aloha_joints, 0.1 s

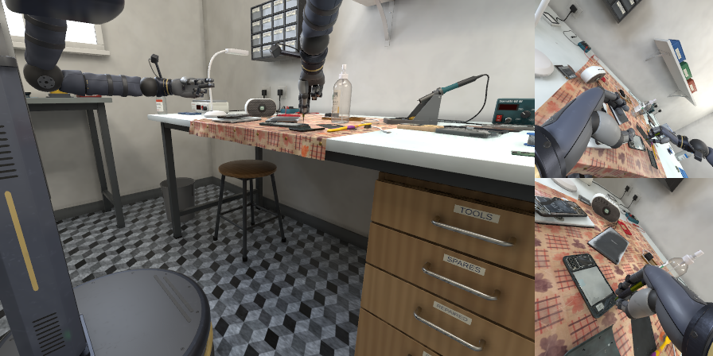R joints 71 43 -100 86 68 -22 14, 606 -140 816, 10 11 -99, 75 64 15, 1, tips 15 38 123, 25 57 126, 6 52 124, -10 43 56, -22 42 51. L joints -17 27 6 103 121 -36 -3, 470 230 905, 29 -96 0, -96 -29 0, 35, tips 15 -22 124, 24 -72 125, 6 -72 125, -10 -40 66, -22 -39 59. Torso joints 703. Base. Camera -69 -724 856, 63 72 -29, 75 -66 0
[-0.290, 0.479, 0.113, 1.802, 2.111, -0.624, -0.061, 0.36, 0.015, -0.022, 0.124, 0.024, -0.072, 0.125, 0.006, -0.072, 0.125, -0.010, -0.040, 0.066, -0.022, -0.039, 0.059, 1.248, 0.746, -1.746, 1.499, 1.179, -0.378, 0.248, 0.01, 0.015, 0.038, 0.123, 0.025, 0.057, 0.126, 0.006, 0.052, 0.124, -0.010, 0.043, 0.056, -0.022, 0.042, 0.051, 0.703, 0.000, 0.000, 0.000]

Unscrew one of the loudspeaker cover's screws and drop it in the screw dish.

[-0.287, 0.481, 0.110, 1.801, 2.108, -0.621, -0.057, 0.36, 0.016, -0.022, 0.124, 0.024, -0.071, 0.125, 0.006, -0.072, 0.125, -0.010, -0.040, 0.066, -0.021, -0.039, 0.059, 1.227, 0.729, -1.717, 1.405, 1.640, -0.392, -0.316, 0.00, 0.014, 0.047, 0.121, 0.023, 0.048, 0.123, 0.006, 0.050, 0.123, -0.010, 0.043, 0.056, -0.021, 0.041, 0.051, 0.702, 0.000, 0.000, 0.000]
